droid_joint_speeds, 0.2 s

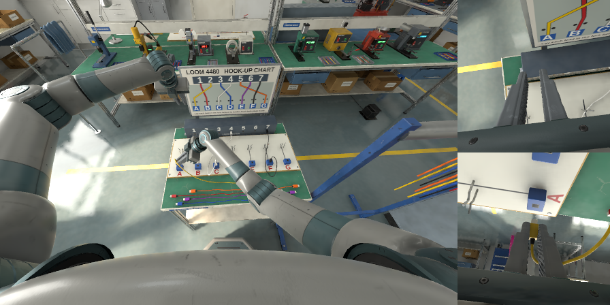R joints 32 -12 -39 67 47 -72 124, 566 270 893, -4 70 -71, -100 -6 -1, 13. L joints 82 38 -85 91 60 -76 60, 780 237 1116, 47 3 -88, 7 -100 0, 19. Torso joints 879. Base. Head 0 54. Camera 130 3 1594, 58 0 -82, 0 -100 0

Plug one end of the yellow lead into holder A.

[0.05, -0.03, 0.00, -0.25, 0.09, 0.08, -0.14, 1.00, 0.00, 0.00, 0.00, 0.00, 0.00, 0.00, 0.00, 0.85, 0.001, 0.000, 0.000, 0.00, 0.00, 0.00]
